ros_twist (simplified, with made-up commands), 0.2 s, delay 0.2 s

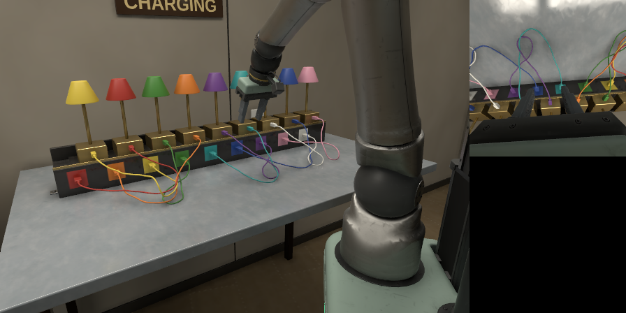R 362 -296 197, 30 -30 -91, 71 70 0, 50. Base. Camera 177 584 377, 24 -92 -32, -97 -25 -3

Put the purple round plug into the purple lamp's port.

twist: {linear: {x: -0.005, y: 0.001, z: 0.001}, angular: {x: 0.00, y: 0.00, z: 0.00}}
gripper: {position: 0.050}
cmd_vel: {linear: {x: 0.000, y: 0.000}, angular: {z: 0.00}}
